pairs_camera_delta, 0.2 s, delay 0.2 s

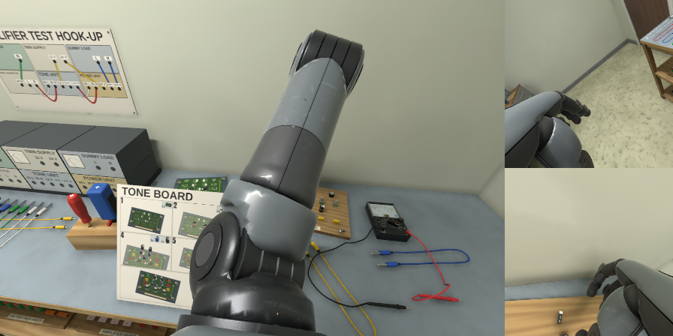R 182 29 843, 0 81 58, 82 -33 46, 28, tips 17 14 111, 26 73 109, 6 44 75, -13 40 67. L -531 337 -87, 0 81 58, 99 7 -10, 96, tips 17 13 122, 29 -106 123, 6 -107 125, -18 -107 121. Base. Head -83 35. Camera 608, 0 -81 -58

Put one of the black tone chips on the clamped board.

R: position x=+0 y=+9 z=+14 rotation rx=+0.0 ry=+0.6 rz=-0.1 grip=-12 thumb thumb_x=+0 thumb_y=+9 thumb_z=-3 index index_x=+0 index_y=-7 index_z=+0 middle middle_x=+0 middle_y=+0 middle_z=+0 ring ring_x=+0 ring_y=+0 ring_z=+0 | L: position x=+0 y=+0 z=+0 | base forward=+0 left=+0 turn_left=+0.0 | head pan=+0.1 tilt=+0.0
